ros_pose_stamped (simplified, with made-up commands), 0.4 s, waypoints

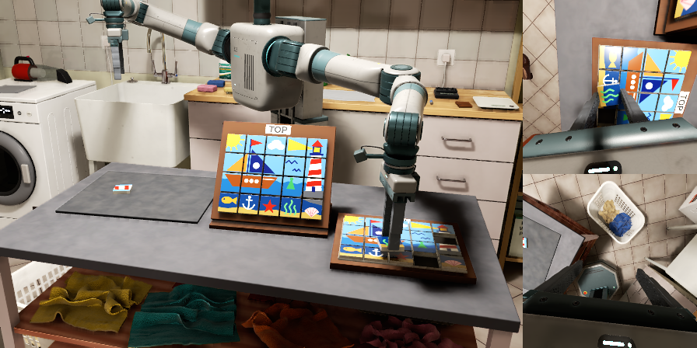R 508 -278 301, 0 0 -100, -36 -93 0, 128. L 250 909 71, 1 -1 -100, -51 -86 1, 51. Base. Camera 1040 1654 610, -48 -81 -35, -86 51 0
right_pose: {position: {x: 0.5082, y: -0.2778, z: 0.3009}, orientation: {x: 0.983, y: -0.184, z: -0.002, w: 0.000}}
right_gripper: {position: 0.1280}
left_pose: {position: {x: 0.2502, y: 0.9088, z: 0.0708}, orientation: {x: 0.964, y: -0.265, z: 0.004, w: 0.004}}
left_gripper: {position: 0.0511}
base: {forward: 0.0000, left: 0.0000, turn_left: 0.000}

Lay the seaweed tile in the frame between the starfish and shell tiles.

right_pose: {position: {x: 0.5083, y: -0.2779, z: 0.3009}, orientation: {x: 0.983, y: -0.184, z: -0.003, w: 0.000}}
left_pose: {position: {x: 0.1948, y: 0.9667, z: 0.0615}, orientation: {x: 0.935, y: -0.353, z: 0.001, w: 0.003}}
left_gripper: {position: 0.0451}
